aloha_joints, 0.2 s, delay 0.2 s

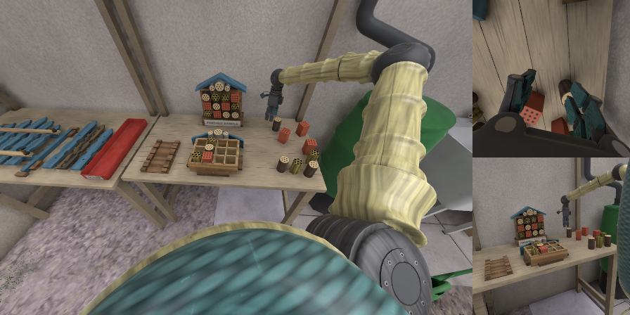R joints 120 57 34 79 -66 -65 -27, 790 -610 148, 0 1 -100, 58 -81 0, 65. Torso joints 711. Head -26 49. Camera 120 -36 736, 58 -28 -76, -44 -90 0
[2.099, 0.988, 0.595, 1.372, -1.151, -1.141, -0.474, 0.58, 0.711, -0.455, 0.863]

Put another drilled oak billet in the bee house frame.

[2.025, 0.991, 0.610, 1.208, -1.100, -1.151, -0.575, 0.58, 0.712, -0.453, 0.863]
